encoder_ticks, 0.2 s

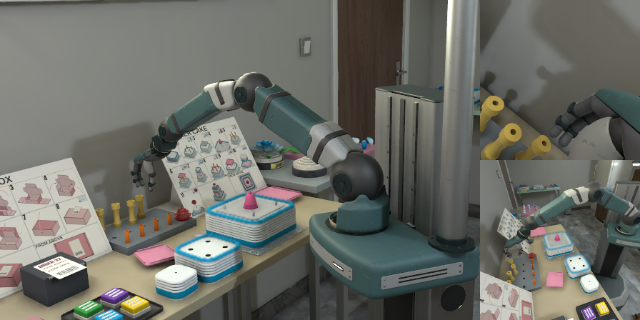R joints 61 54 63 19 0, 450 -660 903, 6 -11 -99, 49 -86 12, 36, tips 15 21 124, 24 72 125, 6 72 126. Torso joints 570. Base. Camera 622 1074 1413, -26 -93 -25, -96 28 -5
2737,2660,2768,2263,2048,36,15,21,124,24,72,125,6,72,126,570,0,0,2048

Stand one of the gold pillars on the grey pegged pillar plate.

2736,2729,2655,2300,2049,36,15,21,124,24,72,125,6,72,126,570,0,0,2048
